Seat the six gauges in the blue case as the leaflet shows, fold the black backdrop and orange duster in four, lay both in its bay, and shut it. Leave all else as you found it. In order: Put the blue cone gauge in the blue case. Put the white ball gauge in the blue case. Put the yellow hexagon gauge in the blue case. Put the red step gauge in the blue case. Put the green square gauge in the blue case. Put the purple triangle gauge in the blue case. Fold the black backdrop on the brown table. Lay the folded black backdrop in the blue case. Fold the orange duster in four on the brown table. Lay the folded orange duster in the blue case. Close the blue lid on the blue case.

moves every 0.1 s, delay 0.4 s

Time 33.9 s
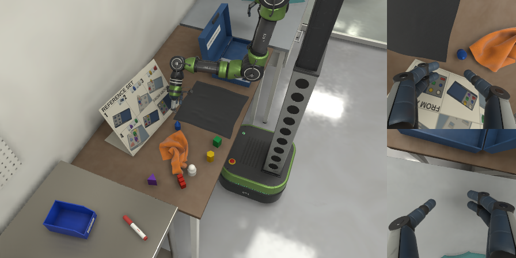C552 R597807731476597495404477515060t500461645i512538646m488538646e608741652 L474808530500600501476501403047t500533645i512469647m488469647e563743530

L500518483499527500500
L499518483499528501500
L499516486499523501500
L499512490500517501500
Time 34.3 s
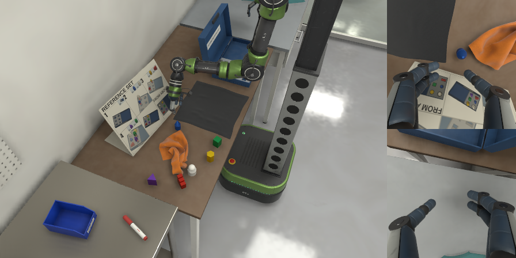C552 R597807731476597495404477515060t500461645i512538646m488538646e608741652 L474811528500600501463501407047t500533645i512469647m488469647e565743529

L500507494500510501500
hold
hold
hold
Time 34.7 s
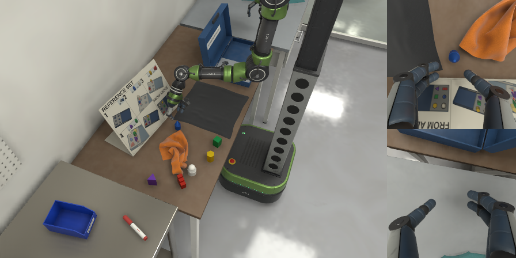C552 R597807731476597495404477515060t500461645i512538646m488538646e608741652 L473817523500600500437500422047t500533645i512469647m488469647e569743528

L502506498500500500500t500497500i500503500m500503500
L504513496t500495499i500504499m500504499
L505520496t500498500i500502500m500502500
L505523496t500495499i500504499m500504499
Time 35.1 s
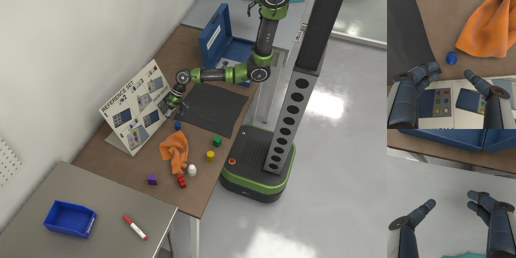C552 R597807731476597495404477515060t500461645i512538646m488538646e608741652 L473818522500600500432500426047t500533645i512469647m488469647e569743528

L503525498t500500501i500500501m500500501
L502525498
L501523499i500499500m500499500
L501519499t500501500
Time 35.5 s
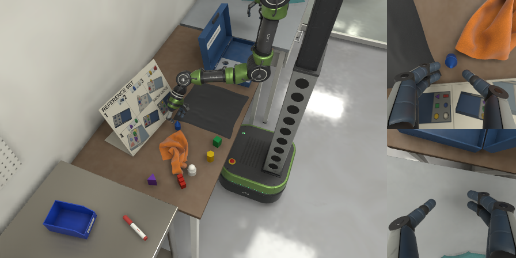C552 R597807731476597495404477515060t500461645i512538646m488538646e608741652 L474823521500600500432500426041t500529645i512471646m488471646e569743528

L500512499
L501506499
hold
Lt500495500i500504500m500504500
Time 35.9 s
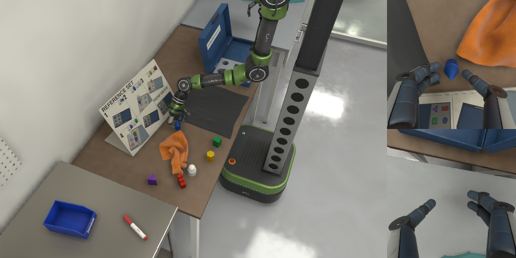C552 R597807731476597495404477515060t500461645i512538646m488538646e608741652 L475832521500600500432500426040t500529646i512472647m488472647e566743529

hold
Lt500495500i500504500m500504500
Lt500495500i500504500m500504500
Lt500495500i500504500m500504500
